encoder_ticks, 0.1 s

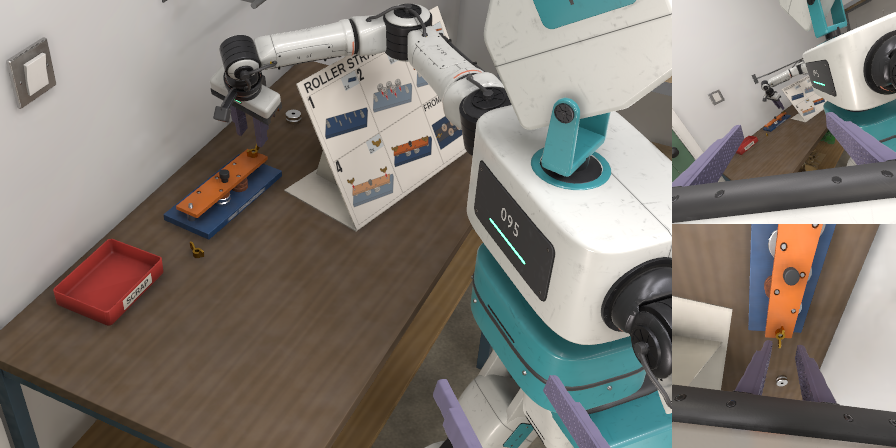R joints 77 92 -81 88 -114 94 -42, 314 -699 103, -15 -40 -90, 63 -74 22, 37. L joints -1 56 32 114 -29 91 -65, 287 242 347, -8 -99 -7, -97 9 -23, 128. Torso joints 327. Base. Camera 701 837 1157, -27 -73 -63, -94 34 0
2928,3100,1130,3048,754,3116,1566,37,2037,2689,2408,3349,1722,3088,1304,128,327,0,0,2048

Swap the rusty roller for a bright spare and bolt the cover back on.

2928,3103,1130,3043,763,3110,1560,37,2037,2689,2408,3349,1722,3088,1304,128,327,0,0,2048
